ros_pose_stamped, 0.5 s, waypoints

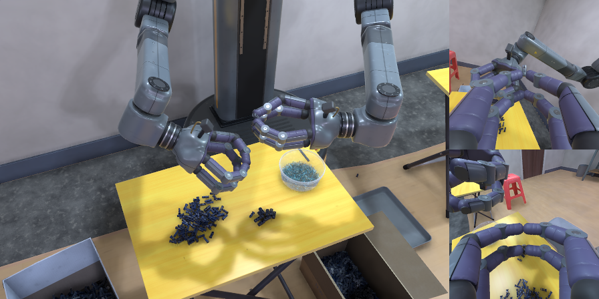R 560 -299 704, 45 77 -46, 85 -52 -3, 0, tips 22 -9 155, 22 8 155, -22 10 156, -22 -12 156. L 504 -246 793, -39 -92 2, -86 37 35, 3, tips 22 11 175, 22 -11 176, -22 -7 175, -22 7 175. Camera 1151 -582 1441, -65 26 -71, 36 93 0
right_pose: {position: {x: 0.5601, y: -0.2994, z: 0.7045}, orientation: {x: -0.750, y: -0.410, z: -0.446, w: 0.267}}
right_gripper: {position: 0.0000}
right_thumb: {thumb_x: 0.0221, thumb_y: -0.0089, thumb_z: 0.1554}
right_index: {index_x: 0.0221, index_y: 0.0077, index_z: 0.1550}
right_middle: {middle_x: -0.0221, middle_y: 0.0104, middle_z: 0.1562}
right_ring: {ring_x: -0.0221, ring_y: -0.0116, ring_z: 0.1560}
left_pose: {position: {x: 0.5041, y: -0.2463, z: 0.7931}, orientation: {x: 0.486, y: -0.504, z: 0.283, w: 0.656}}
left_gripper: {position: 0.0029}
left_thumb: {thumb_x: 0.0222, thumb_y: 0.0107, thumb_z: 0.1753}
left_index: {index_x: 0.0221, index_y: -0.0114, index_z: 0.1758}
left_middle: {middle_x: -0.0221, middle_y: -0.0067, middle_z: 0.1746}
left_ring: {ring_x: -0.0221, ring_y: 0.0068, ring_z: 0.1746}

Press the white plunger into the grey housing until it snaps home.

right_pose: {position: {x: 0.5439, y: -0.3012, z: 0.7803}, orientation: {x: -0.633, y: -0.293, z: -0.600, w: 0.391}}
right_thumb: {thumb_x: 0.0221, thumb_y: -0.0082, thumb_z: 0.1552}
right_index: {index_x: 0.0221, index_y: 0.0057, index_z: 0.1543}
right_middle: {middle_x: -0.0221, middle_y: 0.0074, middle_z: 0.1543}
right_ring: {ring_x: -0.0221, ring_y: -0.0086, ring_z: 0.1541}
left_pose: {position: {x: 0.5043, y: -0.2461, z: 0.7929}, orientation: {x: 0.486, y: -0.504, z: 0.284, w: 0.656}}
left_gripper: {position: 0.0000}
left_thumb: {thumb_x: 0.0222, thumb_y: -0.0007, thumb_z: 0.1701}
left_index: {index_x: 0.0241, index_y: 0.0077, index_z: 0.1667}
left_middle: {middle_x: -0.0221, middle_y: 0.0087, middle_z: 0.1673}
left_ring: {ring_x: -0.0221, ring_y: -0.0085, ring_z: 0.1673}
